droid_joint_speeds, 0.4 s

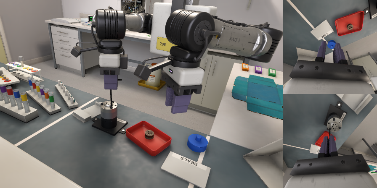R joints 95 -4 -87 42 92 -95 -80, 660 29 171, 0 0 -100, -82 -57 0, 3. L joints 95 27 -84 56 89 -99 -13, 681 247 189, 0 0 -100, -68 -73 0, 24. Torso joints 220. Base. Camera 1070 363 414, -78 -43 -46, -51 86 6

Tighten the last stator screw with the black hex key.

[0.00, 0.00, -0.01, 0.02, -0.01, 0.00, -1.87, 1.00, 0.00, 0.00, 0.00, 0.00, 0.00, 0.00, 0.00, 0.74, 0.003, 0.000, 0.000, 0.000]
